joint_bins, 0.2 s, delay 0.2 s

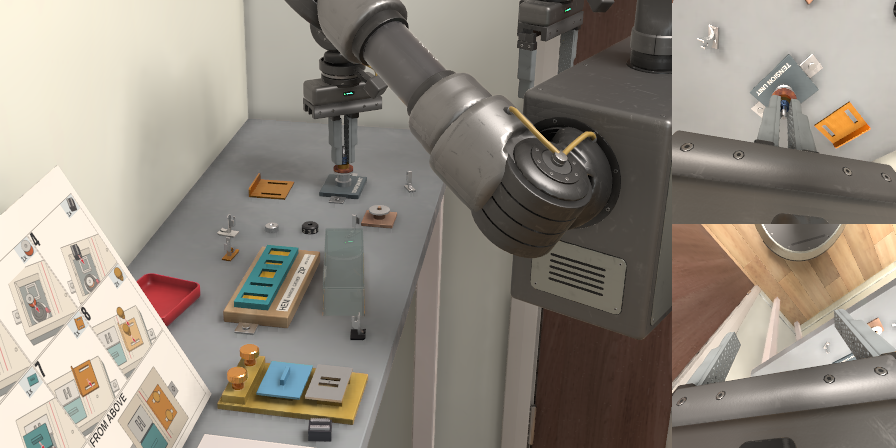R joints 164 26 -114 142 -40 49 -146, 273 -160 1051, 0 0 -100, 0 100 0, 110. L joints 120 -7 -115 78 -68 35 145, 535 -18 917, -1 0 -100, 50 87 0, 10. Torso joints 584. Base. Camera -438 1256 1562, 55 -71 -43, -79 -61 -1

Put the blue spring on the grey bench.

128 128 128 128 128 128 128 255 136 127 129 123 122 137 122 1 128 128 128 128
